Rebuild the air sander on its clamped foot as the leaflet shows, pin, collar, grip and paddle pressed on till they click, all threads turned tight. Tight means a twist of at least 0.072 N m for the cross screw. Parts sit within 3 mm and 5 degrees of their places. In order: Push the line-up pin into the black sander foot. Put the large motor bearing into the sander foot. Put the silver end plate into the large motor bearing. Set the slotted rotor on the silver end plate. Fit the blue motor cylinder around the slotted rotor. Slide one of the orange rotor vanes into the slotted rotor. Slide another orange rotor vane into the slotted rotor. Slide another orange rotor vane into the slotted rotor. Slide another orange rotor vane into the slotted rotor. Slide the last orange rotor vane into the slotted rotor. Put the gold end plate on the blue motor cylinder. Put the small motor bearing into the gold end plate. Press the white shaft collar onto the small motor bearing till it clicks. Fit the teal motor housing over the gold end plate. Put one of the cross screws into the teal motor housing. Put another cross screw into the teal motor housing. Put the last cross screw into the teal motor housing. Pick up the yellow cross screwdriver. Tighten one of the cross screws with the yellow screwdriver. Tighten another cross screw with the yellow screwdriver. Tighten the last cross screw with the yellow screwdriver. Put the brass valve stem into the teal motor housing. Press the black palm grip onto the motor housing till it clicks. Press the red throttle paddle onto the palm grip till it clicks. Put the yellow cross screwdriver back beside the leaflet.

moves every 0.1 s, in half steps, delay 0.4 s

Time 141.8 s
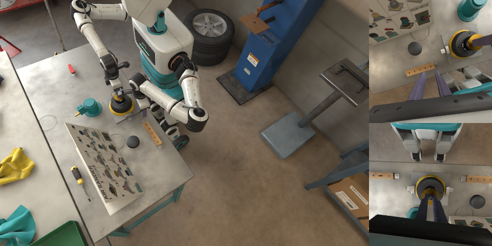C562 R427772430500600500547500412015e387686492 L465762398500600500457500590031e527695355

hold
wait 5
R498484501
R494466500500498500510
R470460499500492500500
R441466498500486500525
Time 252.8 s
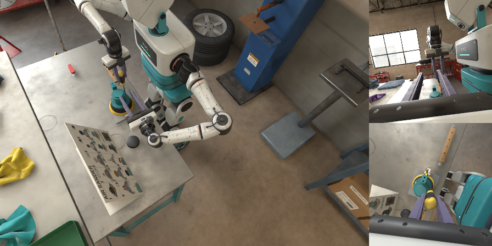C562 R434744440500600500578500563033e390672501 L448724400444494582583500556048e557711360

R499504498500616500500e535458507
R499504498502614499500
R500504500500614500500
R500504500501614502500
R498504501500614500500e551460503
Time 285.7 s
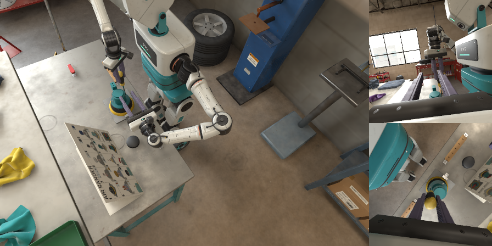C562 R433745440500600500455500411033e407651505 L448724400444494582583500556048e557711360

R504468499500484500500
R507476495498456501500
R510490494500426500500
R513498490500408500500
R515500490500398500500
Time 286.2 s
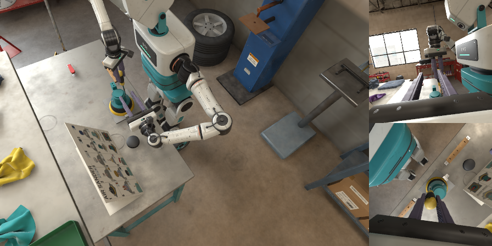C562 R433743439500600500462500408033e406652505 L448724400444494582583500556048e557711360

R515500490500396500500
R515500490500396500500e482530477
R513500489500396500500e485528478
R510500487500396500500
R509500486500396500500
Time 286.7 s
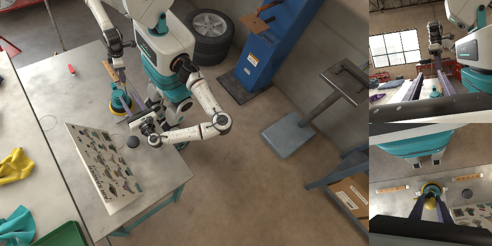C562 R437740437500600500539500408033e401658502 L448724400444494582583500556048e557711360

R507500484499396498500
R505500485499396498500
R503500486500396500500
R502500484500396500500e496528478
R500500483500396500500
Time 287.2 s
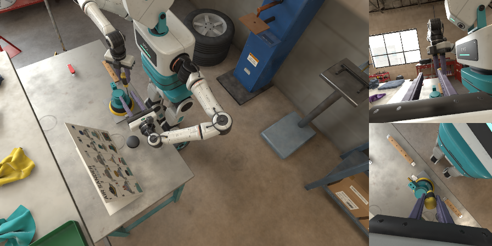C562 R440740434500600500599500483033e396667495 L448724400444494582583500556048e557711360

R498500484500396500500
R498500484500394500500
R496500484498394501500
R496500484498396501500
R494500485500396500500
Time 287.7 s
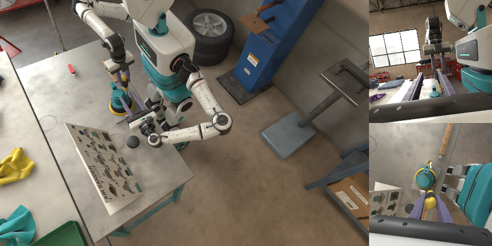C562 R440740429500600500568500573033e393676489 L448724400444494582583500556048e557711360

R492502486500396500500e501520487
R489504487500396500500
R487504490501394502500e499516492
R485504489501394502500e500500500
R485504489500398500500e500500500
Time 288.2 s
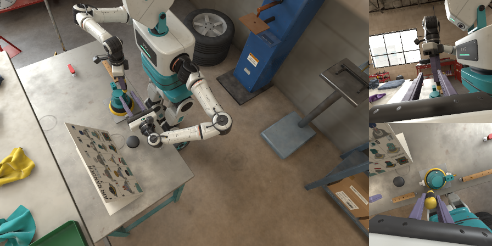C562 R439740425500600500474500597033e392685483 L448724400444494582583500556048e557711360

R486504491500404500500
R486504493498416501500
R491502495498436501500
R495500498500456500500
R497502499500478500500
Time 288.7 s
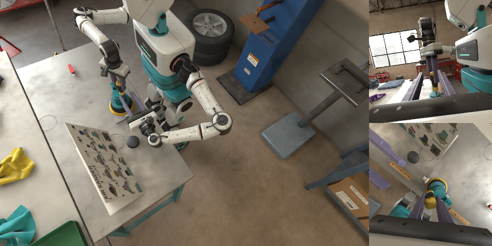C562 R435742422500600500405500532033e392688482 L448724400444494582583500556048e557711360

R499504498
hold
hold
hold
R501502502
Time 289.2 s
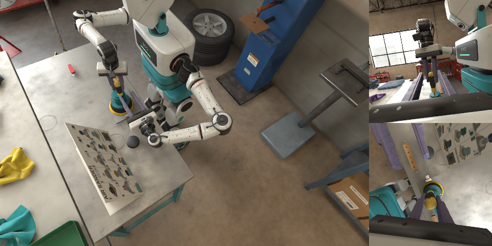C562 R433742421500600500401500488033e391692482 L448724400444494582583500556048e557711360

R501506502
R500508500
R500506500
R500504500
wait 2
R500504500500532500500
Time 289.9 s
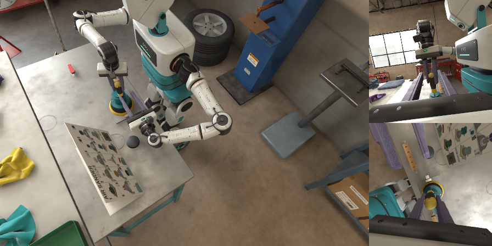C562 R433744421500600500401500489033e391693482 L448724400444494582583500556048e557711360

R500506500500566500500
R500506500500588500500
R500506500500602500500
R500506500500610500500e504478505
R502506499500610500500
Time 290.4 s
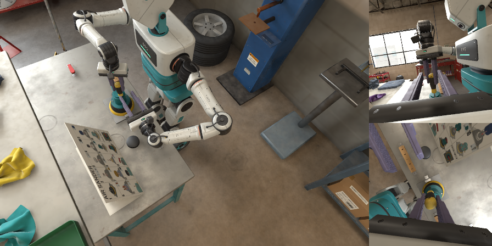C562 R433744421500600500400500505033e391692482 L448724400444494582583500556048e557711360

R500506500500610500500
R500504500500610500500
R500504500500610500500
R500504500500608500500e507474508
R500504500500608500500
